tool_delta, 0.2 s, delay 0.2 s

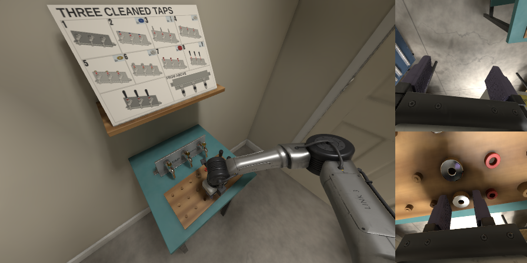R 71 595 239, 0 100 0, 80 0 60, 39. L -398 251 -10, 0 100 0, 95 0 32, 94. Base. Head -19 44. Camera 1425, 0 69 72, 100 0 0

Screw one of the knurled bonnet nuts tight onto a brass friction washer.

R501500507500500500500 L500500500 B500500500
